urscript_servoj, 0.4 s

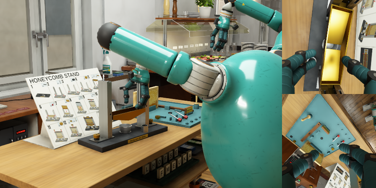R joints 129 94 -80 100 -63 97 62, 428 -320 366, 26 15 -95, -90 40 -18, 38, tips 0 -28 145, 12 27 147, -12 27 147. L joints 119 62 -94 113 -82 88 87, 441 185 151, 13 24 -96, 96 22 19, 49, tips 0 33 146, 12 -33 147, -12 -33 147. Torso joints 469. Base. Camera -729 1108 480, 76 -63 -19, -64 -77 0
servoj([2.2443, 1.6325, -1.3897, 1.7399, -1.0939, 1.7015, 1.0819]) # right
rq_move(177) # right
set_thumb([0.000, -0.028, 0.145]) # right
set_index([0.012, 0.027, 0.147]) # right
set_middle([-0.012, 0.027, 0.147]) # right
servoj([2.0714, 1.0802, -1.6397, 1.9789, -1.4256, 1.5354, 1.5176]) # left
rq_move(156) # left
set_thumb([0.000, 0.033, 0.146]) # left
set_index([0.012, -0.033, 0.147]) # left
set_middle([-0.012, -0.033, 0.147]) # left
set_torso([0.469])
set_base([0.000, 0.000, 0.0000])

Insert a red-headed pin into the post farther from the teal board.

servoj([2.2424, 1.6323, -1.3908, 1.7401, -1.0941, 1.6998, 1.0810]) # right
set_middle([-0.012, 0.028, 0.147]) # right
servoj([2.1356, 0.9653, -1.5791, 2.1063, -1.2954, 1.4983, 2.0659]) # left
rq_move(189) # left
set_thumb([0.000, 0.025, 0.145]) # left
set_index([0.012, -0.024, 0.147]) # left
set_middle([-0.012, -0.024, 0.147]) # left
set_base([0.000, 0.000, -0.0001])
